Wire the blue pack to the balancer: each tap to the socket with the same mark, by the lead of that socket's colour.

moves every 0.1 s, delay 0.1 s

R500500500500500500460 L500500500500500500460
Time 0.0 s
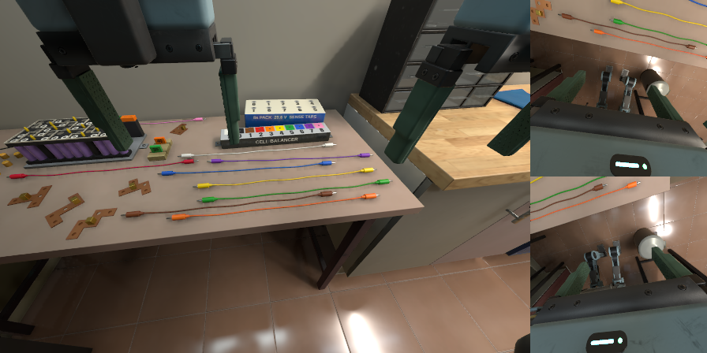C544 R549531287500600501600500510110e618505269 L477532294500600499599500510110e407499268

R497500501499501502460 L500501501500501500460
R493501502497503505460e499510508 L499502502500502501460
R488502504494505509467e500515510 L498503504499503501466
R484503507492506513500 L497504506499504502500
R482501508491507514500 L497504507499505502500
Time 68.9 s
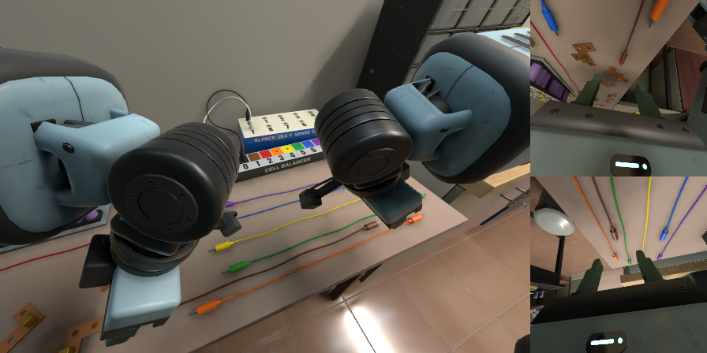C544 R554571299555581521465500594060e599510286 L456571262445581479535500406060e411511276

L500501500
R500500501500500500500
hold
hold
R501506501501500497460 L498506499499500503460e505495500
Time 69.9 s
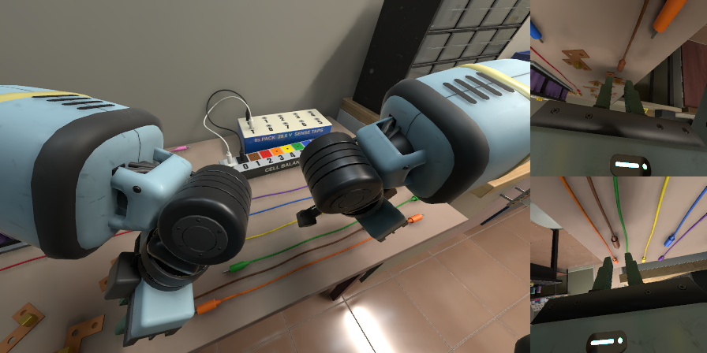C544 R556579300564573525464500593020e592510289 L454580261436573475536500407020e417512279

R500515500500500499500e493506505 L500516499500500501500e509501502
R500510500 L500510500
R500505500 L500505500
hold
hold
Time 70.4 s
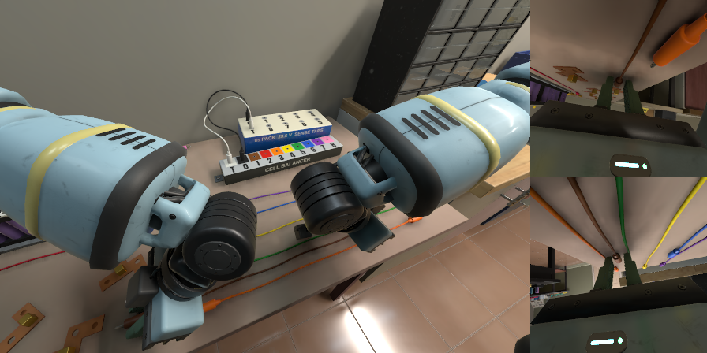C544 R556586300566570526463500593020e587511291 L453587260434570475536500407020e421513280

R500503500499500500480 L500503500500500499480
hold
hold
L499503501
hold
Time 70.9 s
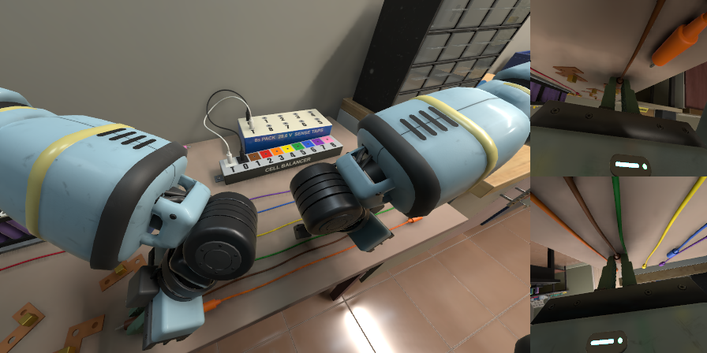C544 R556586301566570527463499593011e587511291 L453587260434570475535500406011e421513280

hold
hold
hold
hold
hold
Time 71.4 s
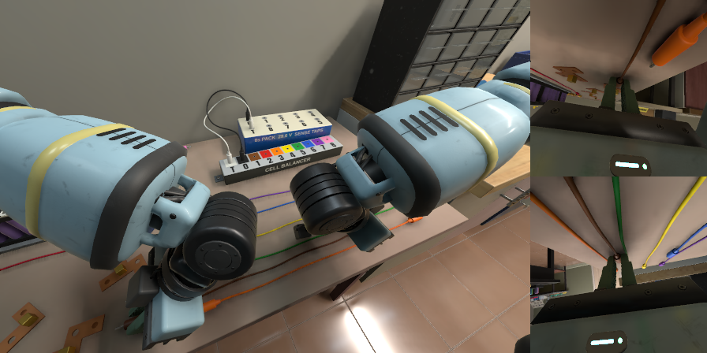C544 R556586301566570527463499593010e587511291 L453587260434570475535500407011e421513280

hold
R500492498 L500492501
R499480499499501501500 L501480503501499499500
R496470504501504503500 L503470508503497498500
R492468509501507505500 L506467514504494497500
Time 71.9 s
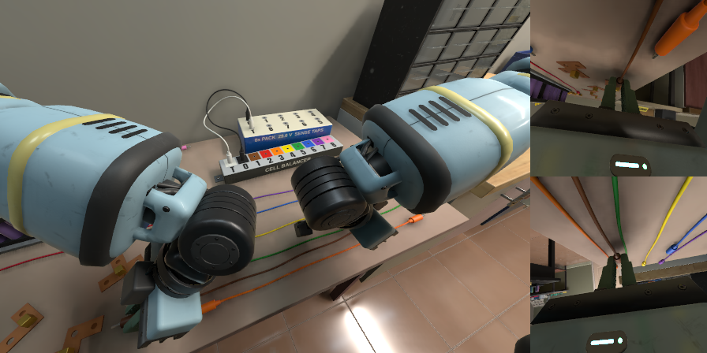C544 R556582300566571526464500593010e588509289 L454583261435571475536500407011e420510279

R489471516501510508500 L508470522506490495500e490480487
R487476521502513511500 L509475529509487494500
R487478522503514512500 L509477531510486493500
R486478522503514512500e500493496 L509477531510486493500
R486479522503514512500 L509478531510486493500
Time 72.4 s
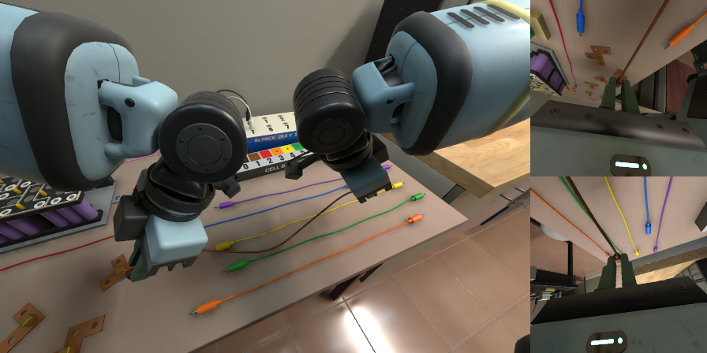C544 R550567309557580515484492598010e591504286 L458567274447581473554507416011e414502273

R486480522503514511500 L510478531510487493500
R486481522503514511500 L510479531510487493500
R486481522503514512500 L510480531510486493500
R485482522503514512500 L510482531510486493500e502493496
R486484521503514511500 L510483531510486493500e505493497
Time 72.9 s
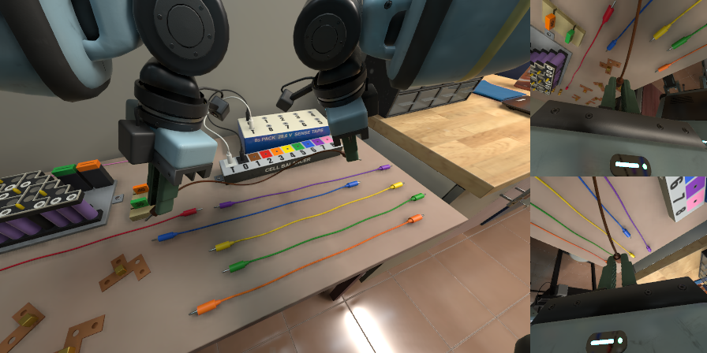C544 R542555321541591506514487598010e589502286 L463555291466591477576513436011e413498270

R486485521503514511500 L510484531509487493500e506495499
R486486522503514512500 L510485531509487493500e506497500
R485487522503513512500 L510487531510486493500e507497501
R485487523503513512500 L510488532510486493500
R485488523503514512500 L511489532511487493500
